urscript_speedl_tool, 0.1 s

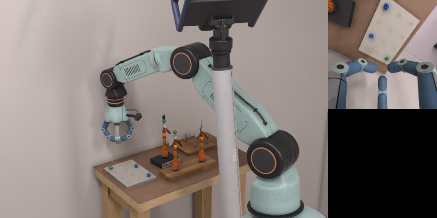R -186 818 1774, 1 100 -1, -83 0 -56, 22, tips 0 -19 132, 17 10 132, -16 10 132. Base. Camera 937, -1 36 93, 100 2 0

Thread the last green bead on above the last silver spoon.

speedl(in_tool([-0.042, 0.071, 0.181, 0.00, 0.00, 0.00]), a=5)
rq_move(215)
set_thumb([0.000, 0.000, 0.000])
set_index([0.000, 0.000, 0.000])
set_middle([0.000, 0.000, 0.000])
set_base([0.000, 0.000, 0.00])
